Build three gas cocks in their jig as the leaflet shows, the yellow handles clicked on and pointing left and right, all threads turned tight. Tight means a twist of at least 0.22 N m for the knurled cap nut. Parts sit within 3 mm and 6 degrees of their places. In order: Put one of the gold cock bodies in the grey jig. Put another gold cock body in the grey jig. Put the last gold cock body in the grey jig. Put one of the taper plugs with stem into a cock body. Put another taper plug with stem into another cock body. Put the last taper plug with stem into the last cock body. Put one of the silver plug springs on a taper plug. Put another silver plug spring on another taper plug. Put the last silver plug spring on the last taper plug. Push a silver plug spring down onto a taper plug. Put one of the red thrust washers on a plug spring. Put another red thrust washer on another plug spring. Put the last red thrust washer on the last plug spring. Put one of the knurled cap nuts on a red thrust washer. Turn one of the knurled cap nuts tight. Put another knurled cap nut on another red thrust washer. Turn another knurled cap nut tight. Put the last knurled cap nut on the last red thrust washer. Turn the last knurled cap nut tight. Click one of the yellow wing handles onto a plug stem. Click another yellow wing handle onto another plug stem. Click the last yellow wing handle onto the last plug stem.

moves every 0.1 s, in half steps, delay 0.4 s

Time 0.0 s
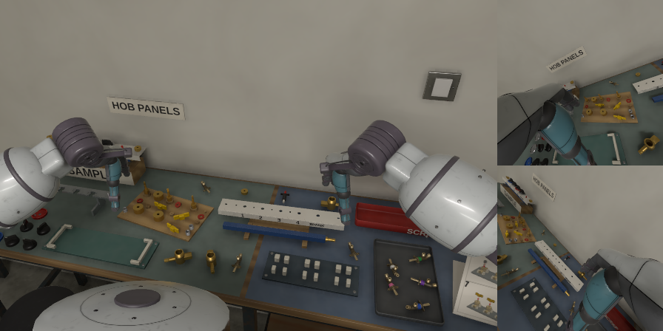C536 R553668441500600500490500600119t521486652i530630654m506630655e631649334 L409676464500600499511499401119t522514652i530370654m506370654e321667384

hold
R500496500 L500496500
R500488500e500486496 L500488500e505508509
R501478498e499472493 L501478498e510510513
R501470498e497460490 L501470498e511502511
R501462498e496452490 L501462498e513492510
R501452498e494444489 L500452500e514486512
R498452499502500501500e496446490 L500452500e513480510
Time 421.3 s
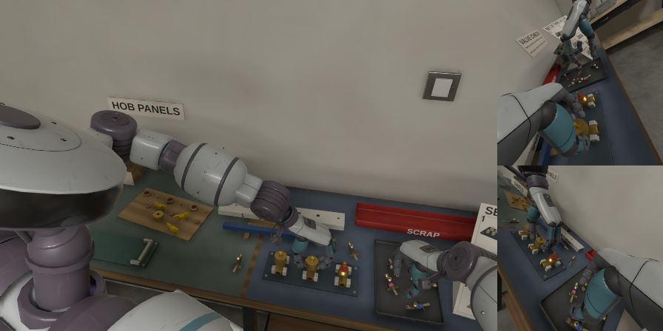C536 R597720416492599509482490598028t521524653i522591655m509554593e600622284 L540729442500600500400500490039t522472653i534413655m509412654e410642475

L499500502500538500500t500496500i500506500m499500500
L497502501499548502500t500496500i500506500m500499500
L499500502499552502500t500497499i500502499m500503499
L501500503499552502500t500489497i499506497m500508497
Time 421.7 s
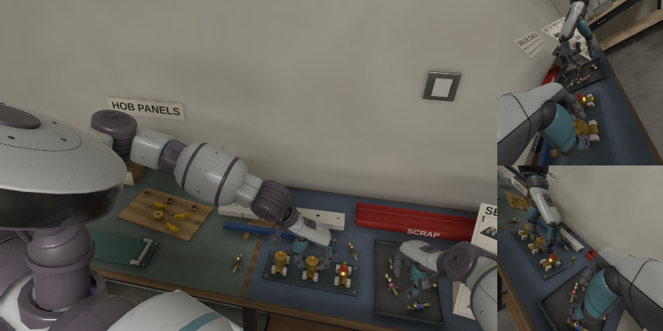C536 R597720417492599509482490598028t521524653i522591655m509554593e600622284 L540729442500600500400500495033t522469653i534416655m509415655e410641475

L501502503500552500500t501481494i498510496m499512496
L499500502500554500500t501478494i498511497m499512496
L499500502497554501500
L502500501497554501500i499511497
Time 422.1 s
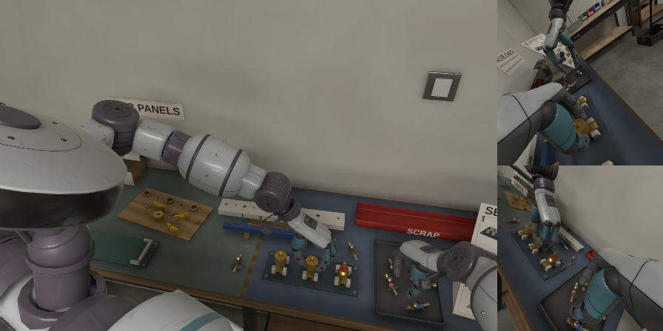C536 R597720416492599509482490598028t521524653i522591655m509554593e600622284 L540729442499600501404499527029t522467653i534419655m509415655e413635476

L502500501499552502500
L502500501499552502500t500479494e543520485
L502500501499554502500
L502500501501554503500
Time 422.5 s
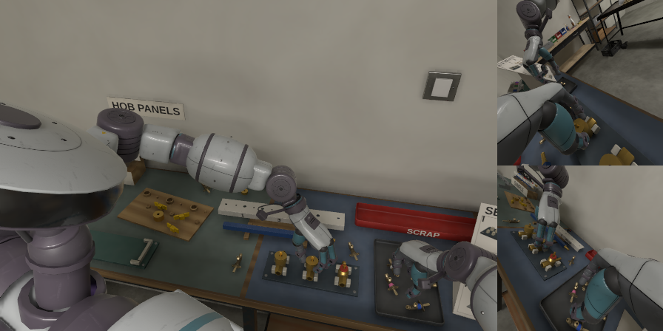C536 R597720417492599509482490598028t521524653i522591655m509554593e600622284 L540729443500600501420500561026t523465653i533420654m508418654e415642474

L500502500501554503500
L502500501501554503500e558502480
L503500499501554503500
L503500499501552503500
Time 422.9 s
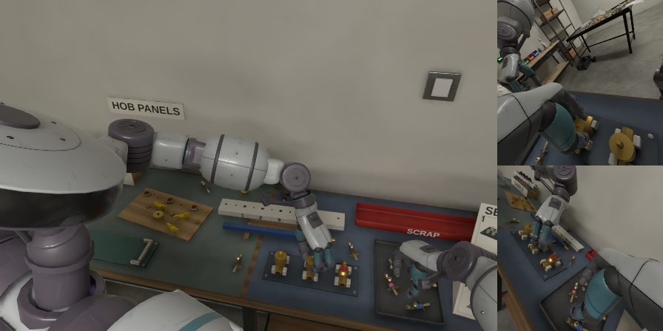C536 R597719417493599509482490598028t521524653i522591655m509554593e600622284 L540729443501600500449501586026t523465653i534420654m508418654e423647471

L502502501501552503500e561494477
L502500501501554503500
L503500499501554503500
L503500499501554503500
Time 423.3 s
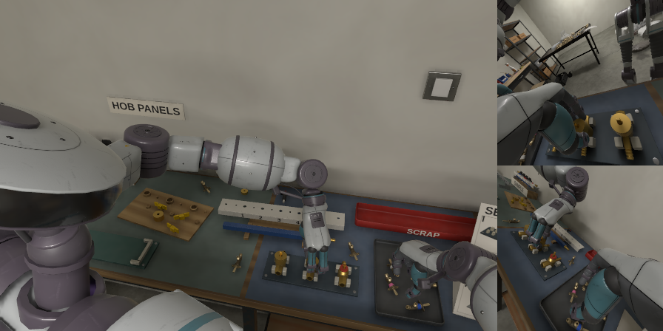C536 R597720417492599509482490598028t521524653i522591655m509554593e600622284 L540729443501600500485500599026t523465653i534420654m508418654e434649468

L503500499503554503500e556488473
L503500499503554503500
L503500499504554502500
L503500499502554501500e543486474
